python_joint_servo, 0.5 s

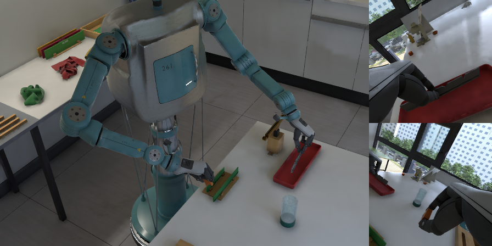R joints 57 57 -90 98 22 -5 64, 487 -175 182, 16 44 -88, 83 42 36, 11, tips 16 26 124, 15 60 126, 7 45 63. L joints 20 27 -22 77 15 -46 48, 540 303 69, 13 -23 -96, -92 -39 -3, 0, tips 16 -39 124, 17 -51 125, 6 -45 63. Torso joints 423. Base. Camera 1323 -913 1263, -63 49 -60, 64 76 -5
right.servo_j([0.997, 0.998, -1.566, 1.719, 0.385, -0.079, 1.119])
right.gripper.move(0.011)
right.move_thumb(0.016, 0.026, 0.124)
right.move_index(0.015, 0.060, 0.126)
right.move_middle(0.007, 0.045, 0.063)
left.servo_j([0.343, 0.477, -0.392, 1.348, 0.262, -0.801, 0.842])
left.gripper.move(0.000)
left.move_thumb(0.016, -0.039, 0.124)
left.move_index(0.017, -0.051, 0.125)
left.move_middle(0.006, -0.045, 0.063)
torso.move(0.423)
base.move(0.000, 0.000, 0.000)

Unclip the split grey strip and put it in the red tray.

right.gripper.move(0.000)
right.move_thumb(0.017, 0.041, 0.120)
right.move_index(0.018, 0.046, 0.121)
left.servo_j([0.404, 0.491, -0.468, 1.146, 0.510, -0.637, 0.636])
left.move_thumb(0.020, -0.053, 0.119)
left.move_index(0.019, -0.038, 0.120)
left.move_middle(0.006, -0.044, 0.063)
